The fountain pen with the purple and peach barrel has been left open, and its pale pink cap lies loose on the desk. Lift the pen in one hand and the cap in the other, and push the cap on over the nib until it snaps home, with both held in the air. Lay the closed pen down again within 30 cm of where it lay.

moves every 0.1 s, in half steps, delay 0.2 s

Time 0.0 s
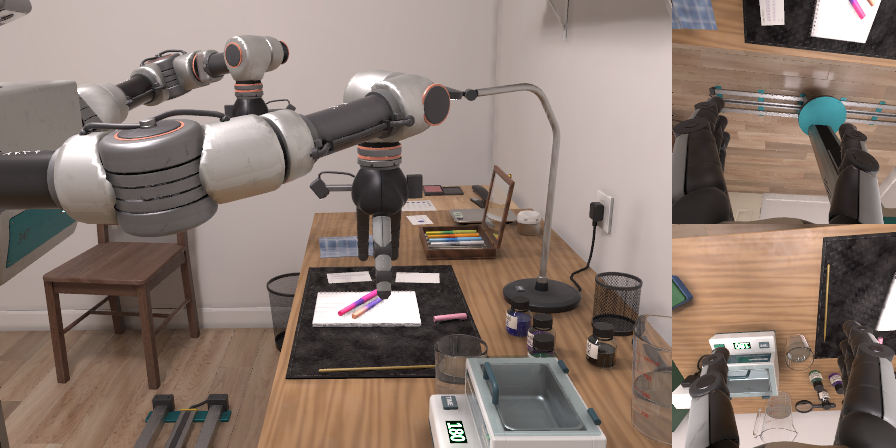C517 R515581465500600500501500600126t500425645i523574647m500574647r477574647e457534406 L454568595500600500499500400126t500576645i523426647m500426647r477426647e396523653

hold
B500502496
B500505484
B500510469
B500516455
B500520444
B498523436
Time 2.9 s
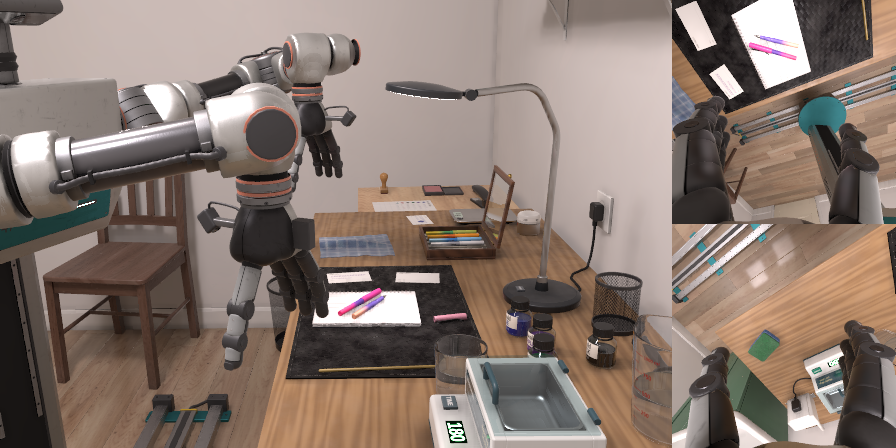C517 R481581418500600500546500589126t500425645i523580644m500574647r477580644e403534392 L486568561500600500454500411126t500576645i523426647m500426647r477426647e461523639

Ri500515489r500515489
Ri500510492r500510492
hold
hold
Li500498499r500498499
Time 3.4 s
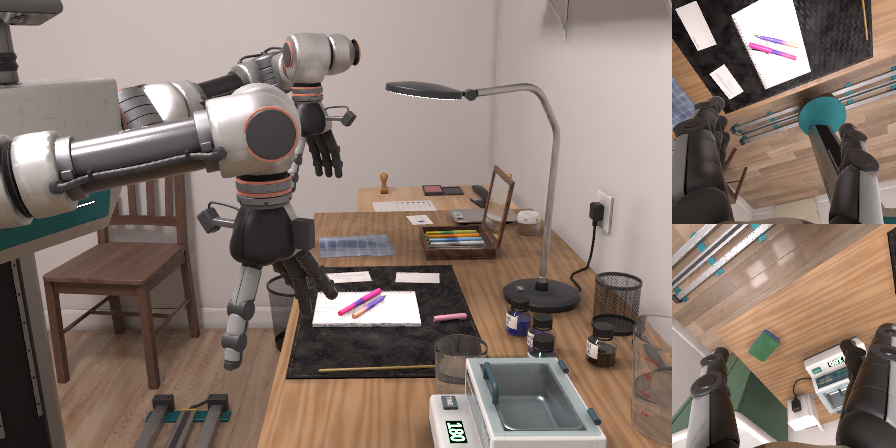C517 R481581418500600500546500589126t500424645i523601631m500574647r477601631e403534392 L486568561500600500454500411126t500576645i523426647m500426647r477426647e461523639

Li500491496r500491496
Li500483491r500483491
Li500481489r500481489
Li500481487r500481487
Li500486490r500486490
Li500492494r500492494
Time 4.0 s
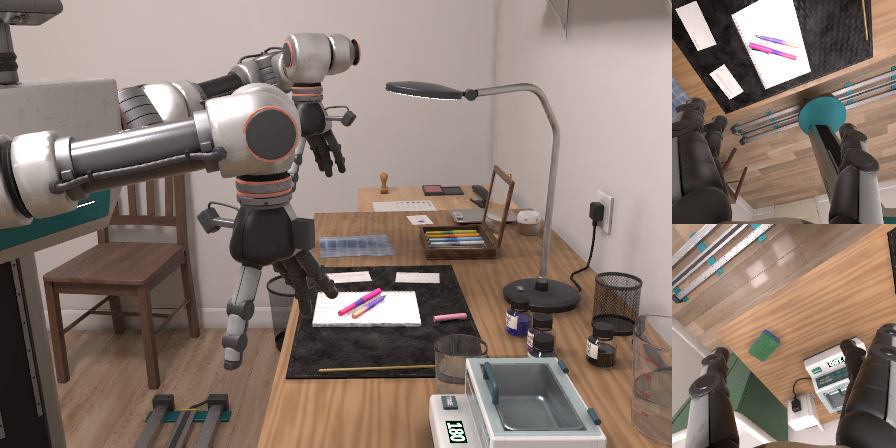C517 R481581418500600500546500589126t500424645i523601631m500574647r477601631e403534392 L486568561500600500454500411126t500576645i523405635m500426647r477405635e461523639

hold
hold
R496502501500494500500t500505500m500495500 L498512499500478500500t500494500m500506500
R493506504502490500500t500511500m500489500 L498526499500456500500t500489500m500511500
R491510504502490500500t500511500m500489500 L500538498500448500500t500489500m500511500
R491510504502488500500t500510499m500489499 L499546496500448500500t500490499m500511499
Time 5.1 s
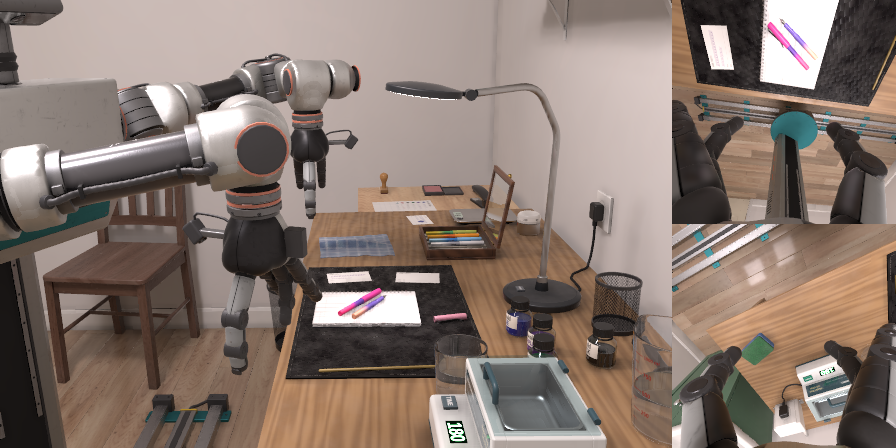C517 R478584419501600503533497594093t500441645i523601631m500552647r477601631e400537389 L486583560500600501514501401093t500559646i523397629m500448647r477397629e463527639

R489514507502488500500t500509500m500488486 L504552493500450500500t500492500m500513486
R489514507502488500500t500509499m500489488 L506552492500448500500t500491499m500512487
R491512506504488499500t500509495m500489492 L508552492500448500500t500491496m500510492
R491512506504488499500t500509492m500490497 L513550493500450500500t500490492m500510497
R491514506502488500500t500509489m500490499 L516548492500450500500t500491489m500506499
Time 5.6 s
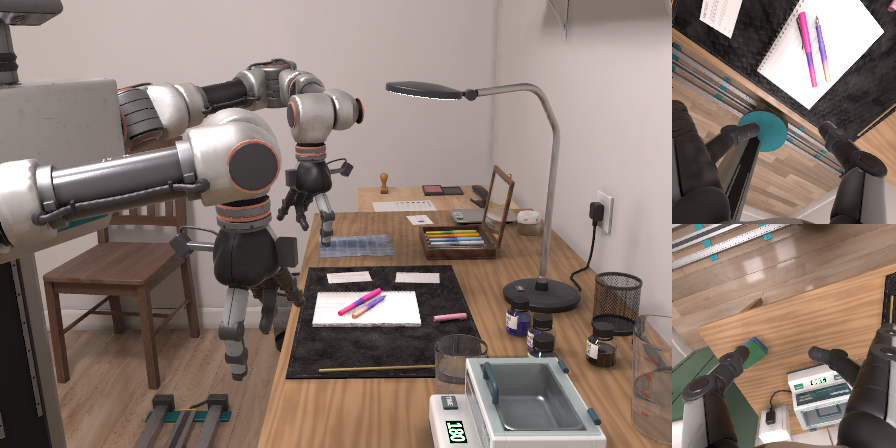C517 R475588421501600505522495598061t500452645i523601631m500531632r477601631e398540387 L487598558499600501560502420061t500548645i523397629m500469632r477397629e466529636

R491514506502488500500t500512488m500495500 L524546488500450500500t500489487m500505500
R491514506502488500500t500511491m500495500 L530544488500450500500t500490491e520498474
R491514506502490500500t500509495 L536538487500448500500t500491495e520498474
R491514506502490501500t500506498 L542530485500448500500t500493499
R494514508502488501500t500505500 L544524487500450500500t500494500
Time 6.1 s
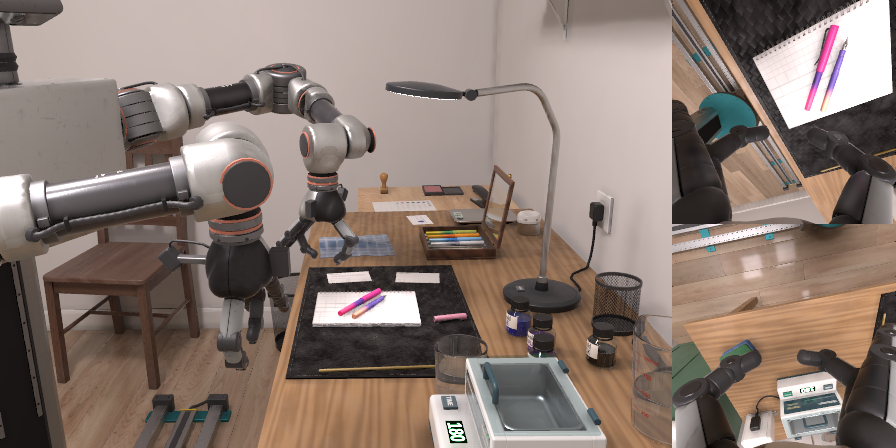C517 R473592423501600507510493599033t500469630i523601631m500520631r477601631e396542385 L493611555497600501591503458035t500531629i523397629m500478631r477397629e471530630

R494514508504488499500t500507500 L548518488500450498500
R492514508504488499500 L550514487500450498500
R491514506502488500500t500505500 L550512487500450500500
R494514508502488500500t500501499i500501499m500496498r500501499 L553510489500448500500
R496516507502488501500t500501500i500502498m500500501r500502498 L553508489500448500500e516500473
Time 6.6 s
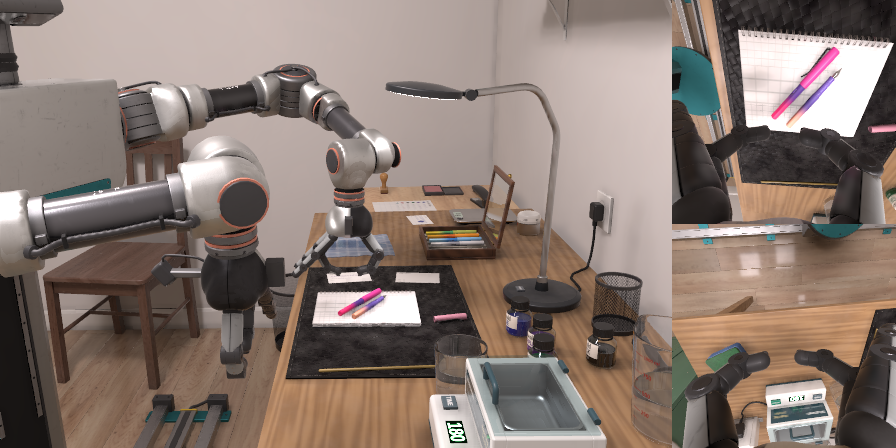C517 R471596425500600509499491600023t500478629i523601631m500519630r477601631e395545385 L506617552497600500600503506028t500524629i523397629m500478631r477397629e477531622

R496516507502488501500t500501499m500497499 L551506489498450500500e515496471
R496516507502488500500t500501501i500503497m500502501r500503497 L551506489500450498500e515502471
R494516508502488500500 L553504489500450498500e515508471
R496514507502488501500 L553504489500450500500e515506469
R496516507502488501500 L553506489500450500500e514504467
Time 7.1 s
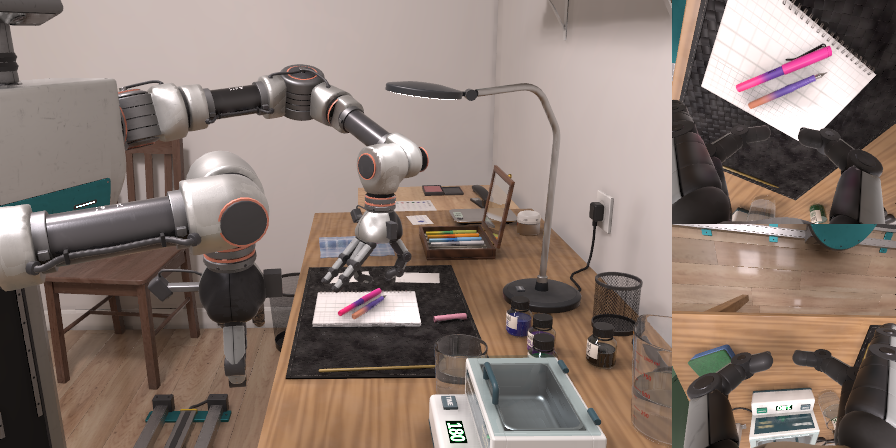C517 R469600427499599511487489599020t500479629i523600631m500517630r477600631e395547385 L521619548497600498585504553028t500524629i523397629m500478631r477397629e481532614

R496516507504488499500 L553508489500448498500e513508470
R498516507504488499500 L551508489500448498500e512506468
R498516509502488501500 L551508489498450499500
R498516509502488501500 L553510489498450499500
R500514508502490500500 L551512491500450500500
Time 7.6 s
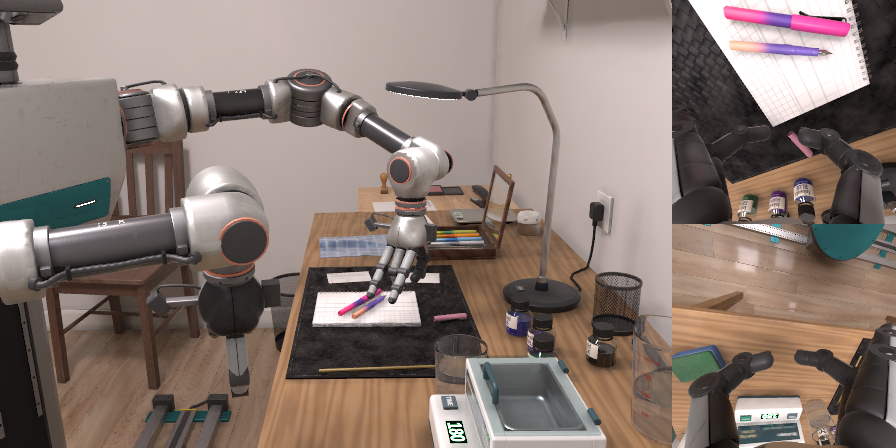C517 R468604429497599514476486596021t500480629i523600631m500519631r477600631e396551385 L536621545498600497549504587028t500524629i523397629m500478631r477397629e485534604

R500514506502490500500 L546514492500450500500
R499514504502488501500 L539514490500448498500
R499510504502488501500 L531514492500448498500
R499506504502488501500 L524510496500454498500
R500504502 L512506499500472498500
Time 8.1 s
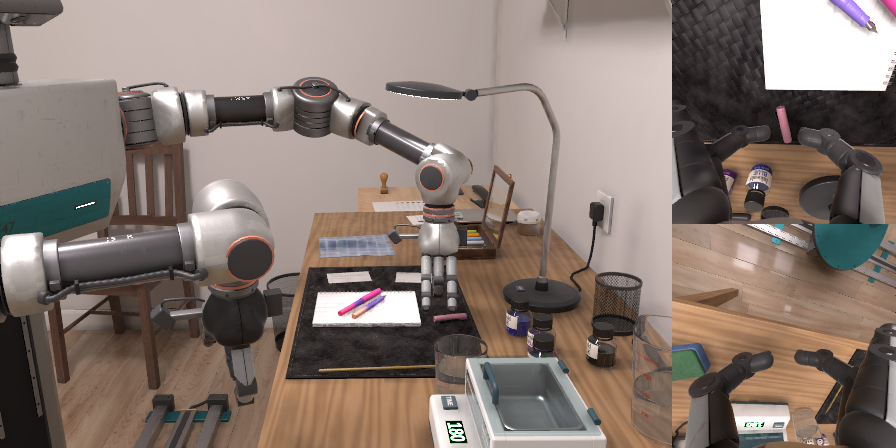C517 R468608431494599515465484592021t500480629i523600631m500519631r477600631e396553387 L548624543499600495501505600028t500524629i523397629m500478631r477397629e488539594

hold
hold
hold
L493524498500502500500
L486546495
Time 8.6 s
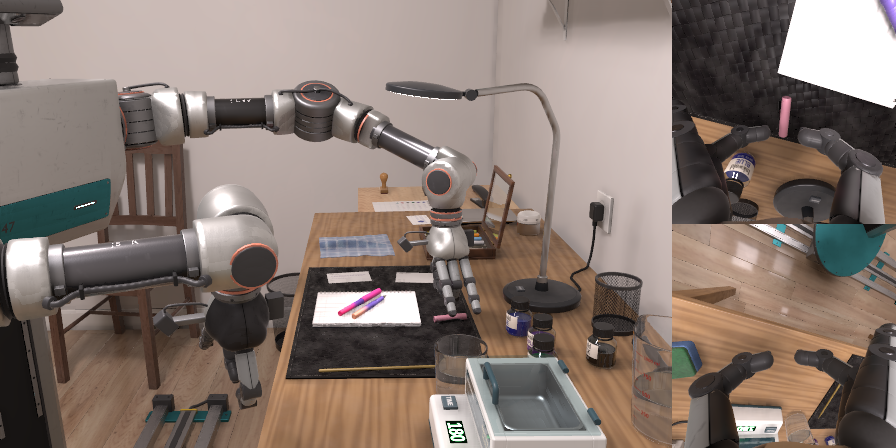C517 R468609432493598516462483591021t500480629i523600631m500519631r477600631e397553387 L551626542501600495483505598028t500524629i523397629m500478631r477397629e488540594

L491548496
L498538499
L500528500
L500520500
L500512500
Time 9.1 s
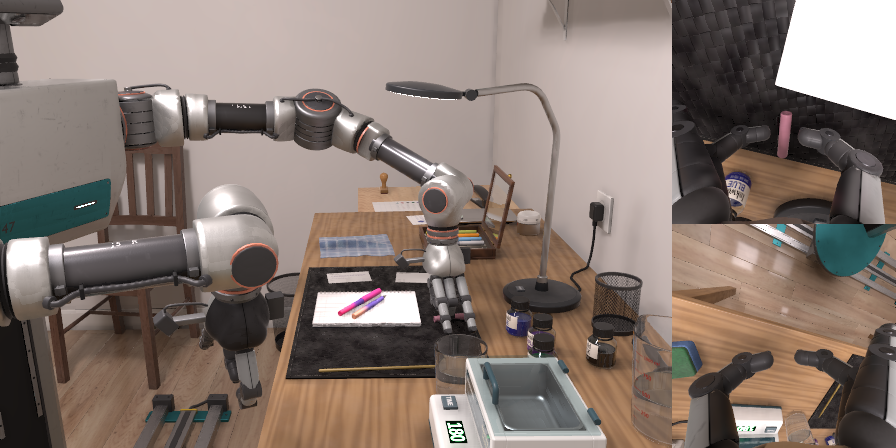C517 R468609432493599516462483591021t500480629i523600631m500519631r477600631e397553387 L549636542501600495484505599028t500524629i523397629m500478631r477397629e489545592

hold
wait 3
L500502500
L500506500
hold
L500504500
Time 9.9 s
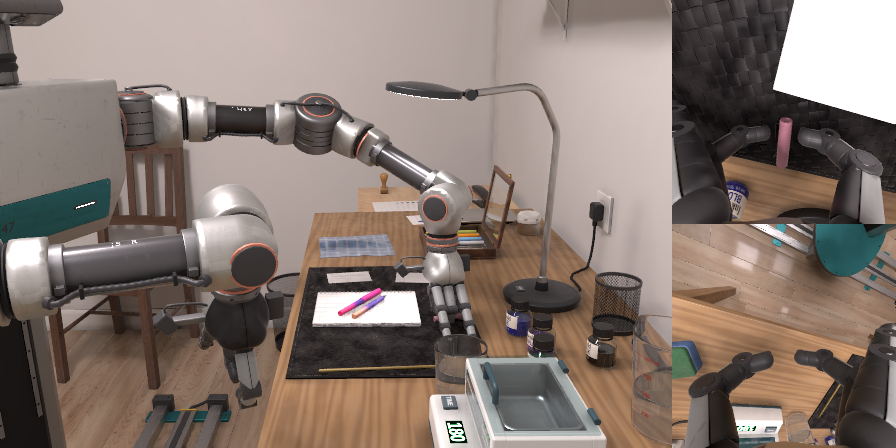C517 R468609432493599516462483591021t500480629i523600631m500519631r477600631e397553387 L549638542501600495484505599028t500524628i523397629m500478631r477397629e489546591

hold
Lt500500501
Lm500503500
Lt500497501m500505500
Lt500496501m500505500
Lm500505500
Lt500497501m500505500
Lt500497501m500505500
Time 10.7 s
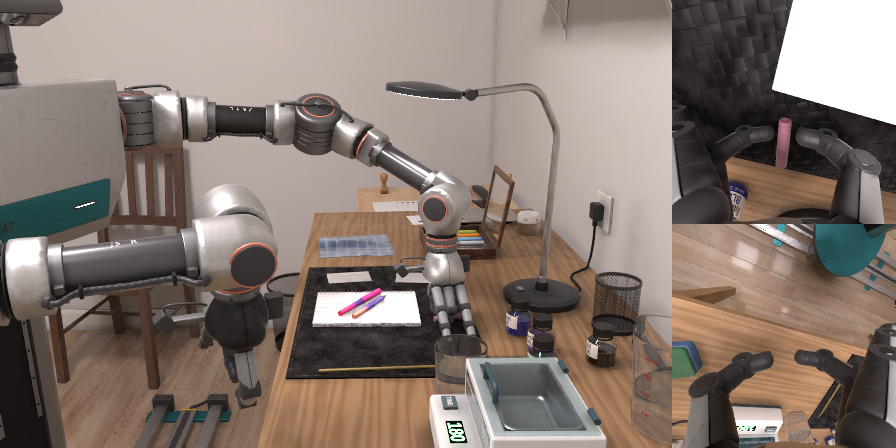C517 R468609432493599516462483591021t500480629i523600631m500519631r477600631e397553387 L549638542501600495484505599019t500521629i523397629m500483631r477397629e489546591

Lt500497500m500505500
Lt500496500m500505500
Lt500500499m500503498
Lt500498499i500503502m500506496r500503502
Lt500496497i500506505m500509494r500506505
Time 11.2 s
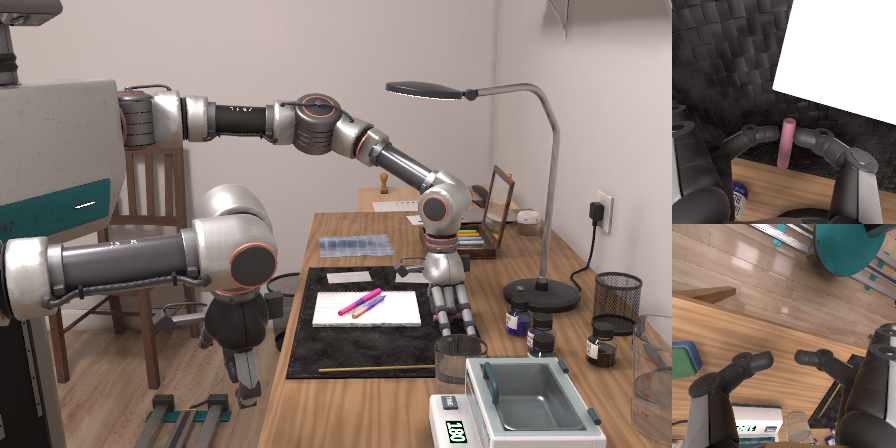C517 R468609432493599516462483591021t500480629i523600631m500519631r477600631e397553387 L549638542501600495484505599013t500518629i523397629m500488631r477397629e489546591

Li500506505m500508495r500506505
L500502500t500494498i500506505m500509496r500506505
L500494500i500506505r500506505
L500488500i500507505r500507505
L500484500i500507504r500506504
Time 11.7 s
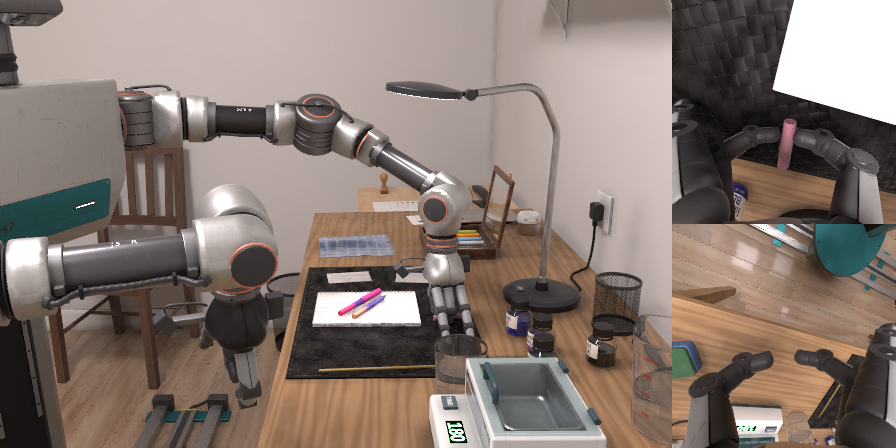C517 R468609432493598516462483591021t500480629i523600631m500519631r477600631e397553387 L549638542501600495484505599010t500518628i523406636m500489630r477406636e489546592

L500482500
L500482500t500497499i500505503m500509494r500504503
L500480500t500498500i500507504r500504503
L500476500r500503502
L500474500r500499499
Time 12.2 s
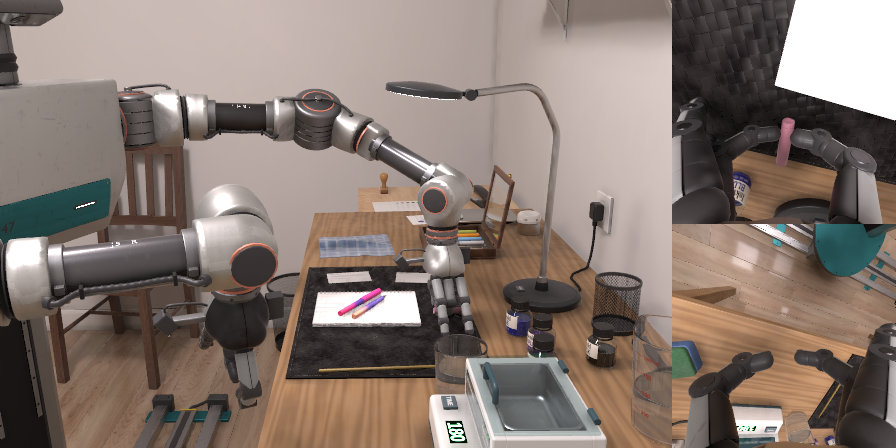C517 R468609432493598516462483591021t500480629i523600631m500519631r477600631e397553387 L549633542501600495484505599008t500516627i523415642m500489631r477413641e488543593

L500482500
hold
Li500502501
hold
L496500499500504500500t500497499m500511492r500495497
L478494495504516501500t500496499m500512491
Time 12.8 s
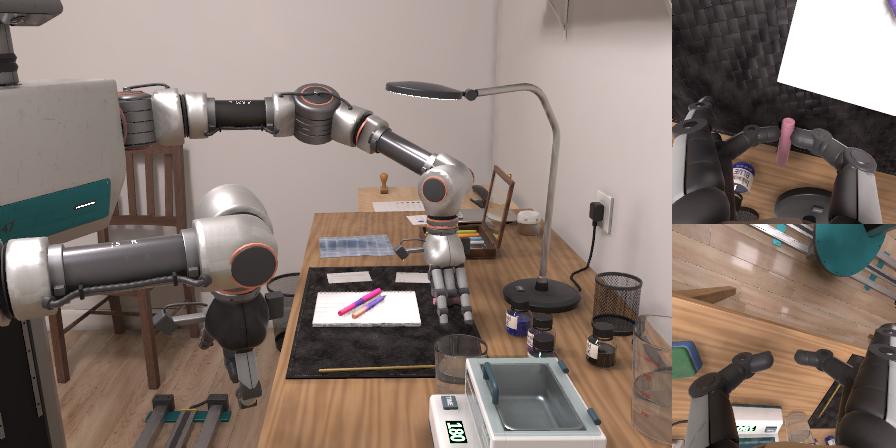C517 R468609432493598516462483591021t500480629i523600631m500519631r477600631e397553387 L549629542501600495484505599009t500516627i523420644m500489631r477416643e488541594

Re500498500 L458488490510528499500e499470504
L438482485512534499500e497462511
L424476478512536499500e496472516
L417472474512536499500e495474514
L416466470512536499500e496470507
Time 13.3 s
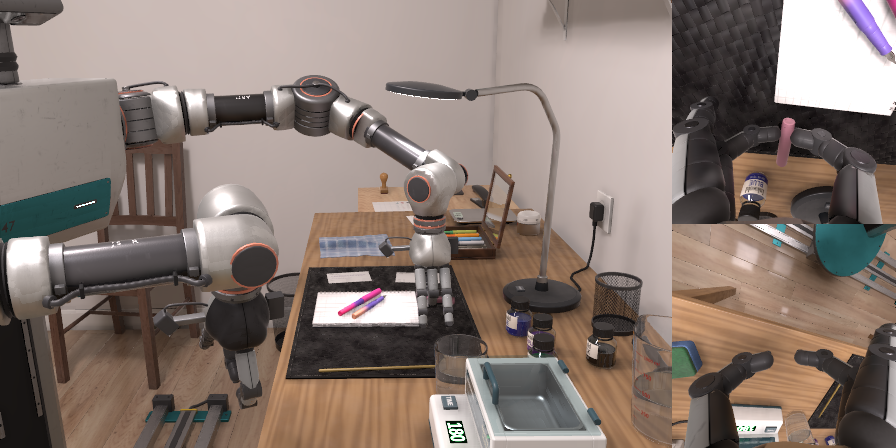C517 R468609432493598516462483591021t500480629i523600631m500519631r477600631e397553387 L538626539502600502506498600008t500516627i523421645m500489631r477412640e488535597

L419462465512536499500e497462497
L420460463512534497500
L428460463512534497500
L438462466512536497500
L453468471509536496500
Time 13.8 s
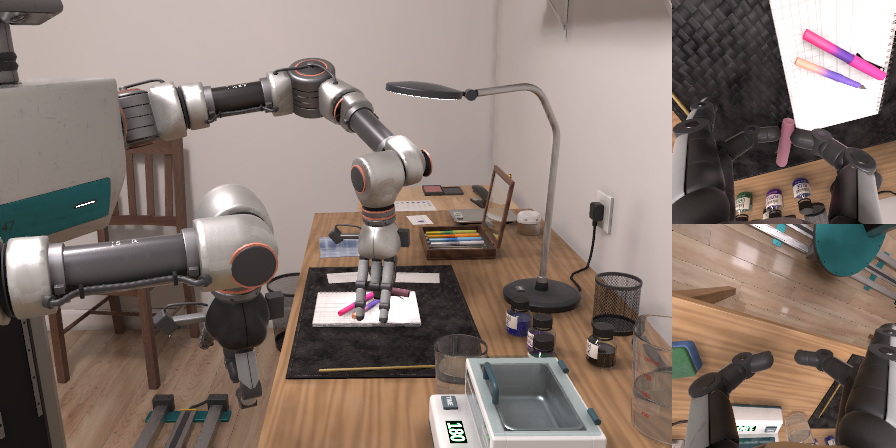C517 R468609432493598516462483591021t500480629i523600631m500519631r477600631e397553387 L516616530508599511539487591008t500516627i523421645m500489631r477411640e487525595

L467476477509532496500
L481488488505520497500
Lm500513490
L500500500
hold
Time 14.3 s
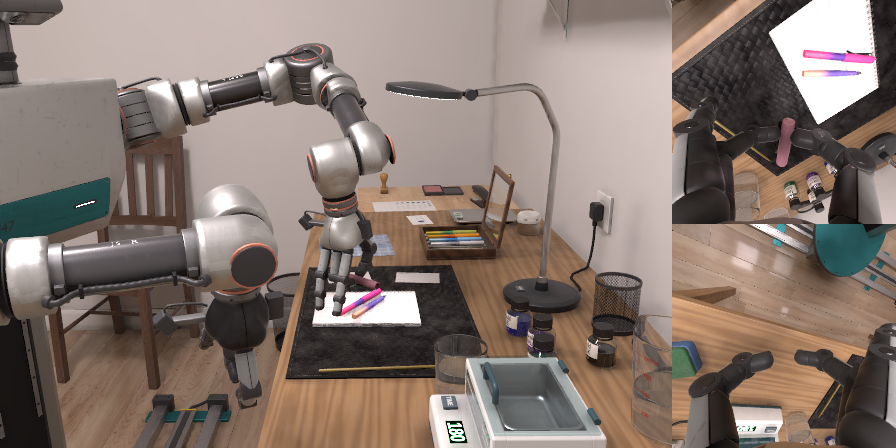C517 R468609432493598516462483591021t500480629i523600631m500519631r477600631e397553387 L506610525516598515561478577008t500516627i523421645m500489631r477411640e487520591

L502500500 B500500501
R500500500 B500502507
B498505520
B495509534
B494513546
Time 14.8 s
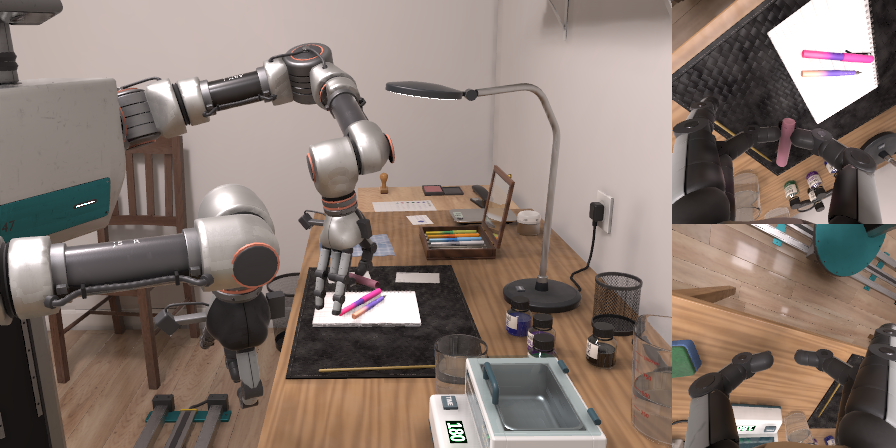C517 R469609434493598516460483590021t500480629i523600631m500519631r477600631e401553389 L507610527515598516559478578008t500516627i523421645m500489631r477411640e485520596

B494516556
Lt500497500 B494517565
B494519570
B495520572
B495521571
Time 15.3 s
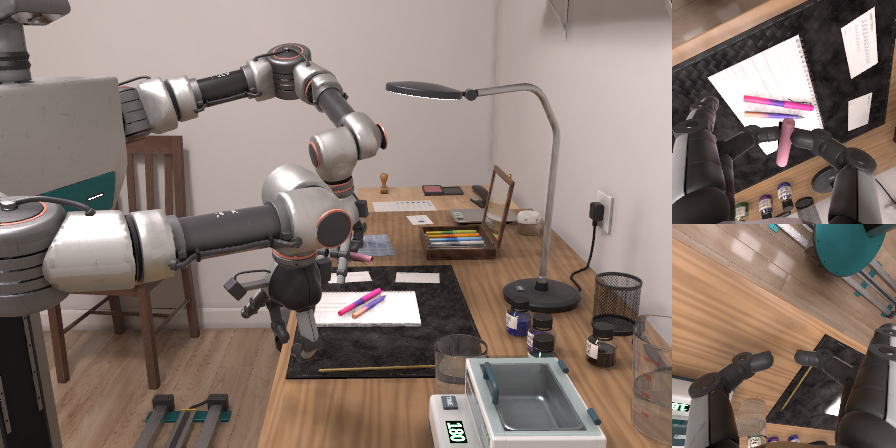C517 R486609469490598514443483580021t500480629i523600631m500519631r477600631e430553413 L503610568511598518542479588008t500516627i523421645m500489631r477411640e466520633

B497520567
B499518560
B499514552
B500511541
R499500498500500498500 B501508528
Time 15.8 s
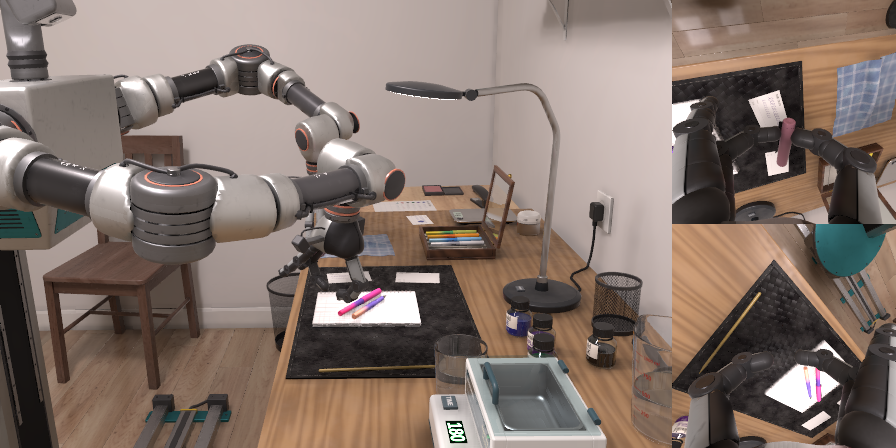C517 R498609516486598511424483563021t500480629i523600631m500519631r477600631e457553446 L489610617507598520518479596009t500516628i523421645m500489631r477411640e439520669

B500504514
hold
L499498496
hold
R500500500
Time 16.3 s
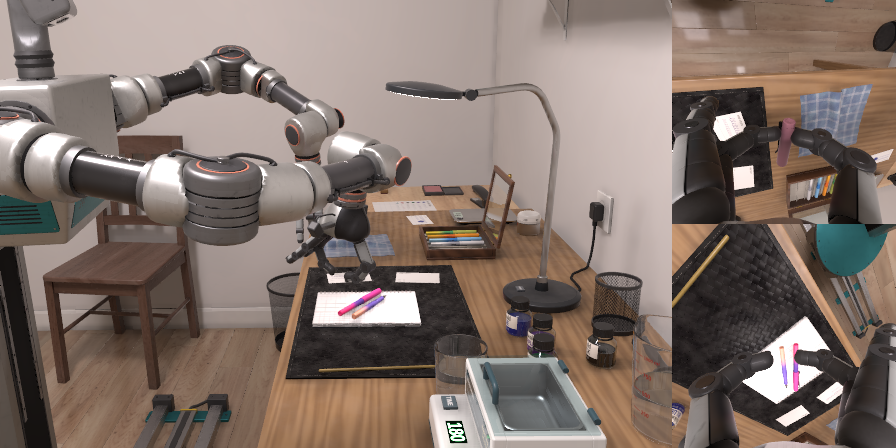C517 R499609530486599510420483557021t500480629i523600631m500519631r477600631e462553454 L484610629505598521511479597009t500516628i523421645m500489631r477411640e432520675

hold
hold
Lm500514489
hold
hold
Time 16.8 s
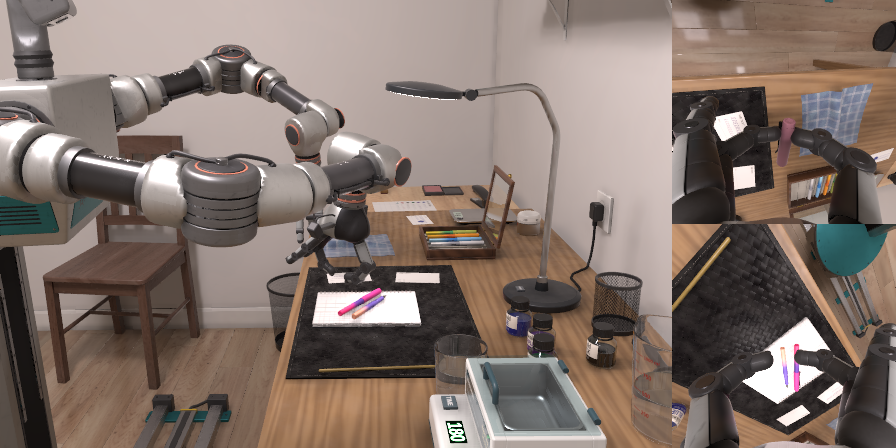C517 R499609529486599510420483557021t500480629i523600631m500519631r477600631e462553454 L484610629505598521511479597009t500516628i523421645m500490631r477411640e432520675

R501502503 L500500500500502500500
R509508518 L499500502504516499500
R520514536 L499500502509530497500
R531524556500498500500 L499500504512534495500
R537532568 L498502506512534495500
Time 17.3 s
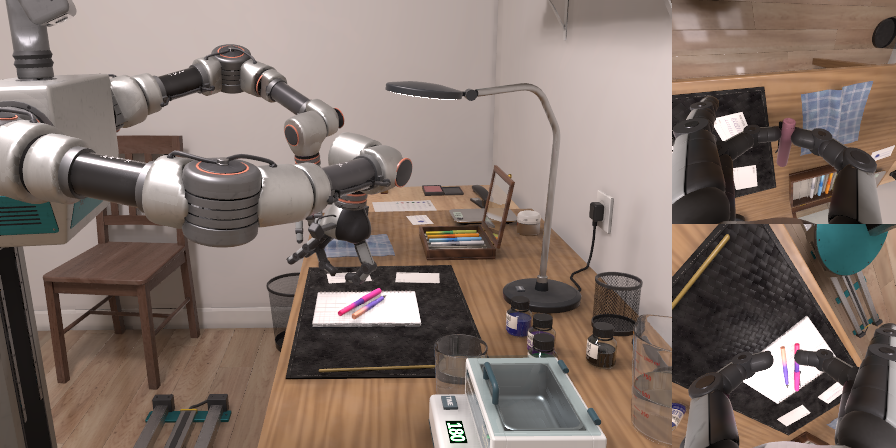C517 R501610532486599510420483557021t500480629i523600631m500519631r477600631e464553458 L484610629507597523519476595009t500516628i523421645m500490631r477411640e432520675

R538540573 L498502506510534495500
R536544568501498498500 L498500506510536495500
R526542546 L499500504510536495500
R514536523 L499500502508532494500e489510515
R505520510 L498498499506520495500
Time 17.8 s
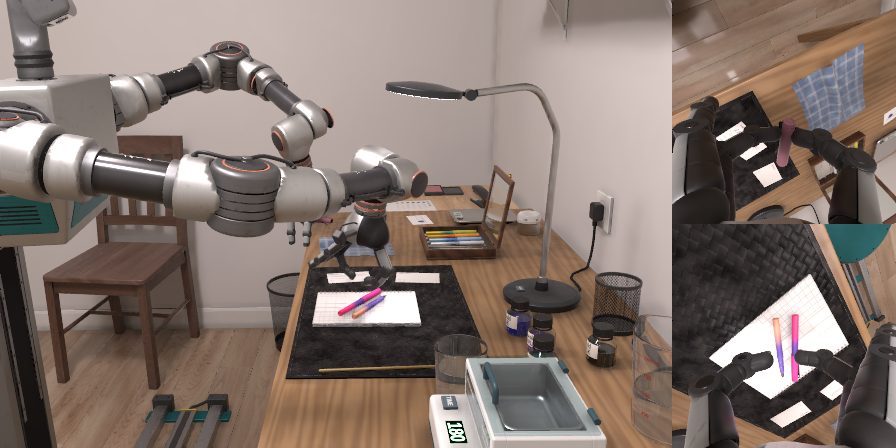C517 R510620550485598510419482556021t500480629i523600631m500519631r477600631e466557481 L484610630521594528548465580009t500516628i523421645m500490631r477411640e431518676

R501506504
L500500500
hold
R501504498
R497522495
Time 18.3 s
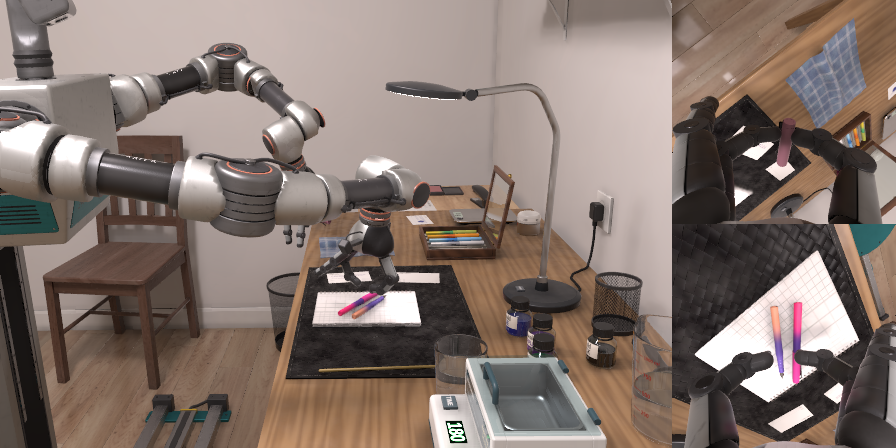C517 R511624551486599510419483556021t500480629i523600631m500519631r477600631e466559483 L484610630527592528557461573009t500516628i523421645m500490631r477411640e429519678

R496542492
R498544493
R499536497
R500526500
R500518500
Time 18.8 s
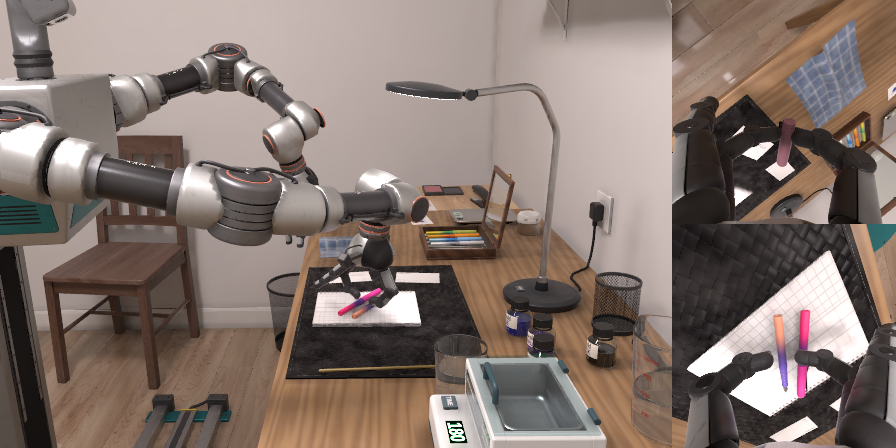C517 R511632550486599510419483556021t500480629i523600631m500519631r477600631e465563483 L484610630527592528557461573009t500516628i523421645m500490631r477411640e429519678

R500510500
hold
R500504500
hold
hold
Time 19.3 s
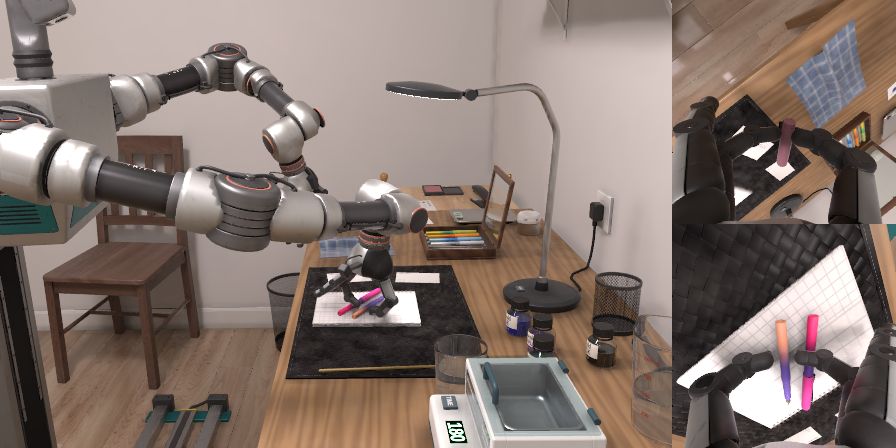C517 R511635550486599510419483556021t500480629i523600631m500518630r477600631e464564483 L483610630527592528556461573009t500516628i523421645m500490631r477411640e429519678

hold
R506502495i500502498r500502498
R514500490500496500500t500502499m500497499
R522500484500492500500t500505498i500499501m500492497r500499501
R527500481498492499500t500507496i500496503m500488494r500496503
R521504486494492492500t500507497i500494505m500490495r500494505
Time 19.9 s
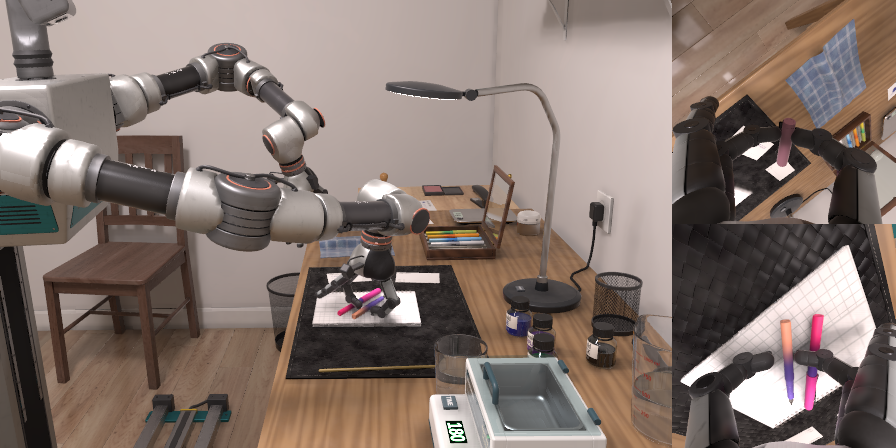C517 R513635549486599510418483554019t500481629i523599632m500517630r477600632e465564484 L484610631527592528556461573009t500516628i523421645m500490631r477411640e429519678

R515506492492494487500t500498502i500505496m500504503r500505496
R508506494495496490500m500507505
Ri500505496m500508505r500505496
R501504498498500499500i500504497m500503502r500504497
Rt500497502i500502498r500502498
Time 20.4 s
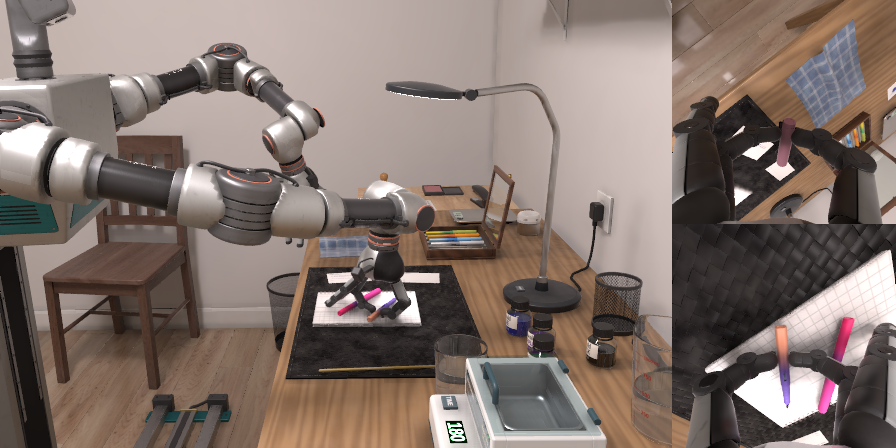C517 R517636546492600505414491550013t500484628i523600632m500515630r477600632e465563485 L483610631527592528556461573009t500516628i523421645m500490631r477411640e429519678

Rt500496502m500499499
Rt500501502m500496499
Rt500503502m500494500
Rm500495500
Rt500503501m500495500
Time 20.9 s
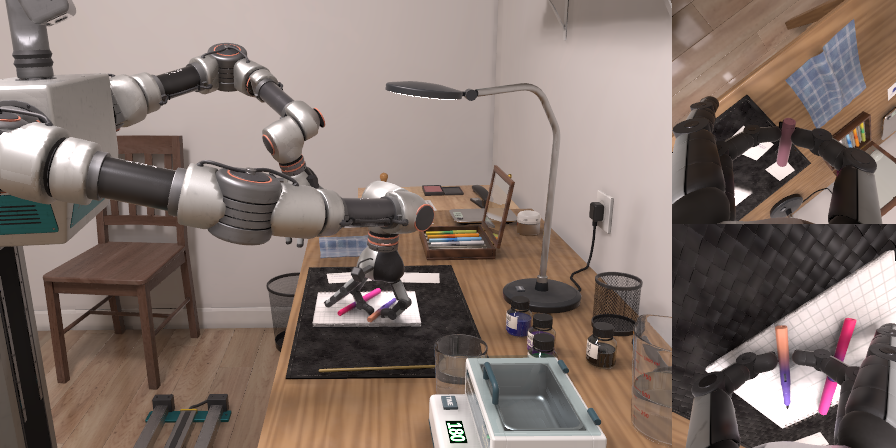C517 R517636546492600504414491550012t500485628i523600631m500515631r477600631e465562485 L483610631527592528556461573009t500516628i523421645m500490631r477411640e429519678

Rt500499500m500497498
R499504502t500502498i500500499m500493495r500500499
Rt500504497i500497503m500489493r500497503
Rt500505497i500494505m500489494r500494505
Rt500506498i500494505r500494505
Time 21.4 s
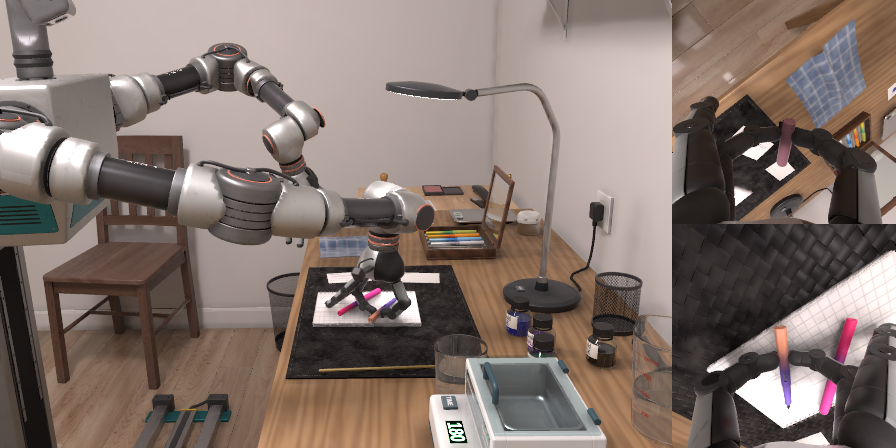C517 R518636546492600504414491550006t500487627i523598634m500511629r477598633e465562485 L483610630527592528556461573009t500516628i523421645m500490631r477411640e429519678

R497494501i500494504r500494504
R499486502i500495503r500495503
R500482500t500507496i500496503m500490495r500496503
R500482500t500507496i500494504r500494504
R500482500
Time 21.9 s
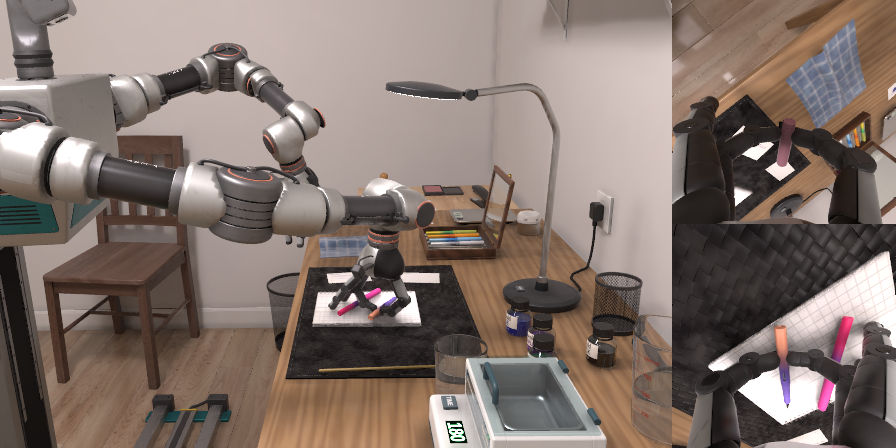C517 R518634546492600504414491550005t500487628i523590639m500510630r477590639e465561485 L484610631526592528557461573009t500516628i523421645m500490631r477411640e429519678

R500480500i500499500m500489495r500499501
R500476500i500500499r500500499
R500474500i500499500
R500482500t500507496i500496502r500499500
Ri500494503r500495502
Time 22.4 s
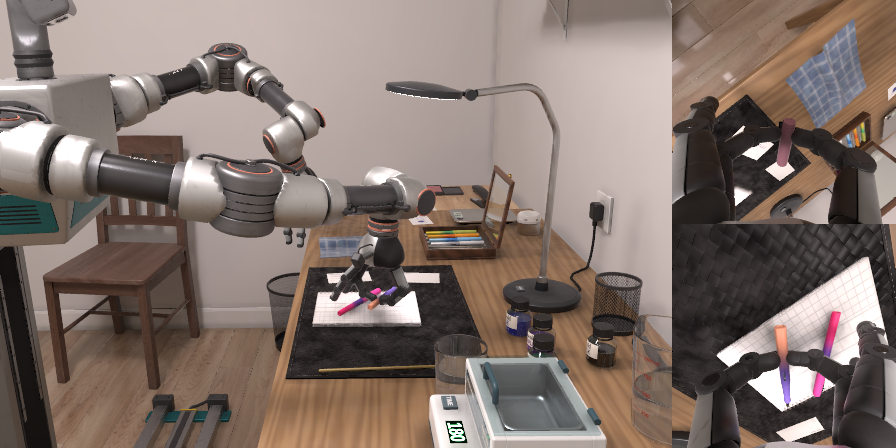C517 R518627546492600504414491550005t500487628i523585642m500510630r477585642e466558483 L484610630527592528556461573009t500516628i523421645m500490631r477411640e429519678

Rr500494503
hold
R496496501t500509494m500487492r500497501 L503500499500502500500t500495500m500516486
R475480501503494505500t500514491m500480486r500499500 L508500488503514497500t500490497i500499499m500523480r500499499
R451462502505488510500t500515490m500478484r500499500 L513500477507528492500t500488495m500524477
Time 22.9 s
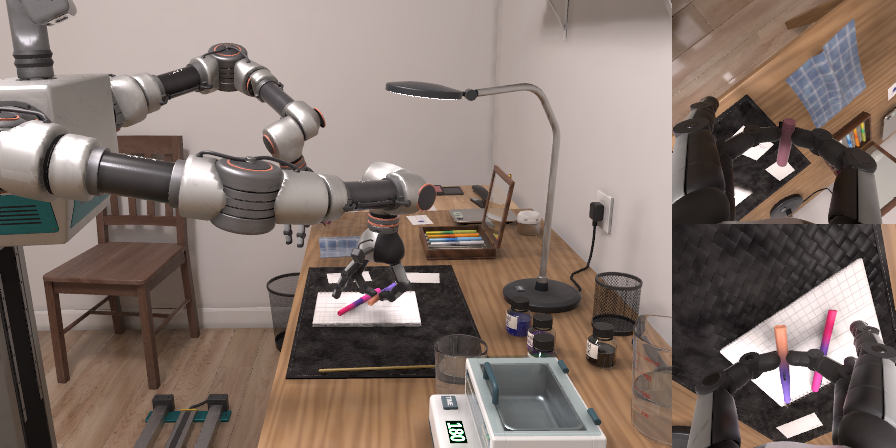C517 R517626546492600504414491550005t500487628i523580644m500510630r477579644e466558483 L484610630527592528557461573009t500516628i523421645m500490631r477411640e429519678

R434452505507486511500t500516490i500499500m500477484 L518500464507536490500t500486494i500501500m500526477
R422450507507486513500r500499501 L522502457507536490500r500498499
R417452512505486512500i500499500m500476483 L525502453505536489500t500488495m500526476
R417460516505484512500t500515489 L528502450505536489500t500489496
R433470515504484514500 L524502449505534489500
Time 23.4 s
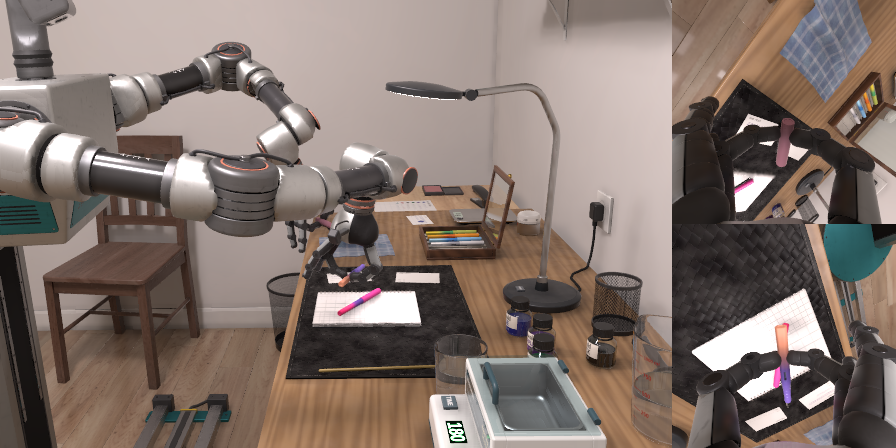C517 R499614548483598508409481538004t500488629i523578645m500510631r477578645e466555472 L490610620543588523572452549007t500514627i523421645m500489631r477413641e434519673

R453482510504486514500 L522502448504534489500
R473492506 L522500448502536488500e515498478
R491496503501498504500 L520500448502536488500e512494481
L517500445502536488500e511498485
L515502444500536487500e510504487
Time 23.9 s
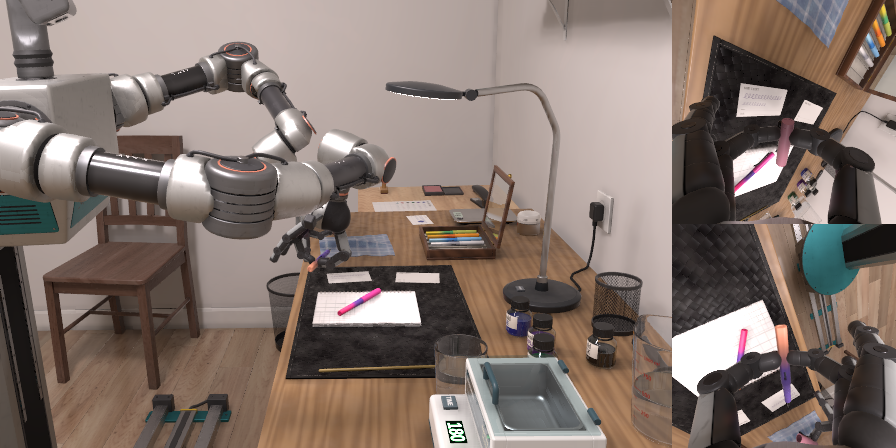C517 R487610550474596508408473529004t500488629i523578645m500510631r477578645e466555471 L497610605557582509579442521007t500514627i523421645m500489631r477412641e439518666

L511502445499536489500t500490497i500501500m500527474
L506500447499534489500
L501500450498534487500
L497500455495536488500e499504504
L494500465495536488500e495504511
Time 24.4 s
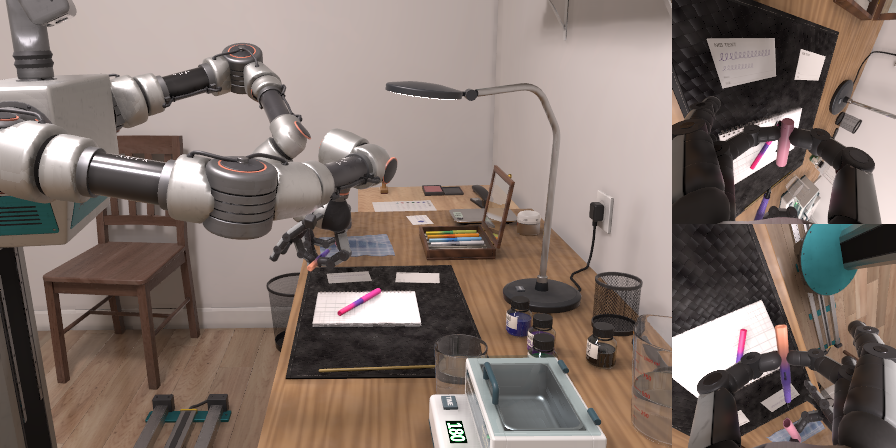C517 R487609550474596508408473529004t500488629i523578645m500510631r477578645e466555471 L499611590566575488575434495007t500514627i523423645m500489631r477412641e442520663

L495500475495532488500e491506516
L495500488498520493500e491502514
hold
hold
hold
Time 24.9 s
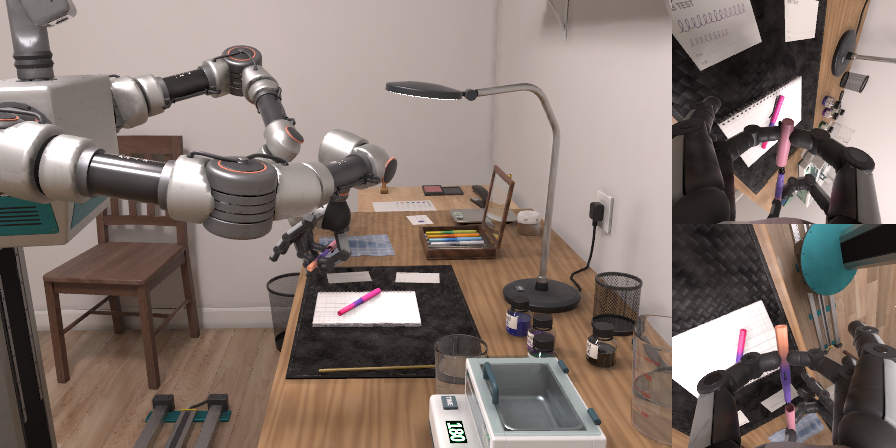C517 R487609550474596508408473529004t500488629i523578645m500510631r477578645e466556471 L498610584566569471567428481007t500514627i523422645m500489631r477412641e440521665

L502500501497498501500
L504500499
L500500492500498500500t500490498m500527473
L495500484
L493500481
L495500484
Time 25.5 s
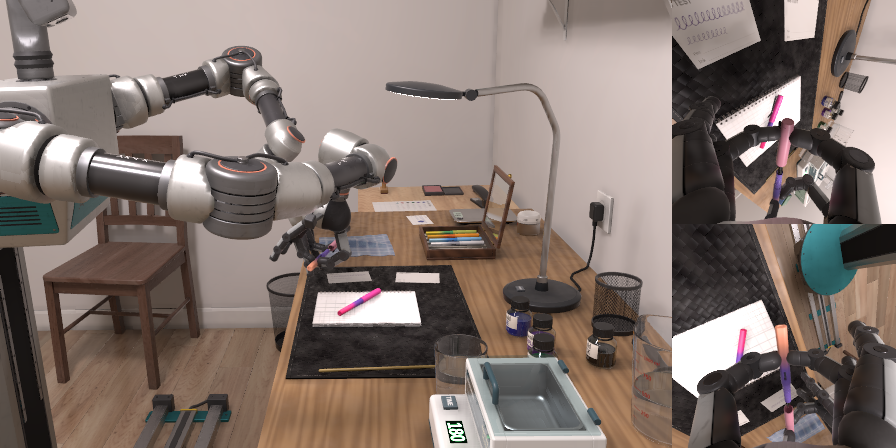C517 R487609550474596508408473529004t500488629i523578645m500510631r477578645e466555471 L498610582566569472567428482007t500515627i523422645m500490631r477412641e441522664

L495500488
hold
hold
hold
L499500497
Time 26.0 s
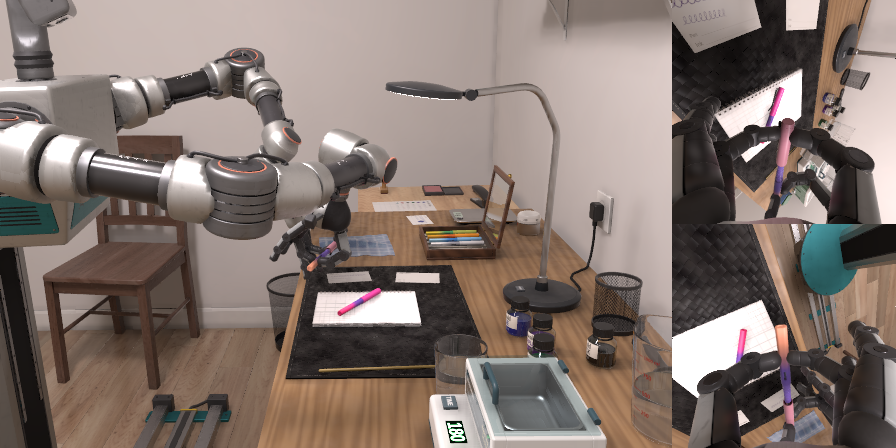C517 R487609550474596508408473529004t500488629i523578645m500510631r477578645e466555471 L497610579566569472567428482007t500515628i523422645m500489632r477412641e442522663

Rt500516488m500476484 L498500493
L499500491m500527472
L498500493
hold
hold
hold
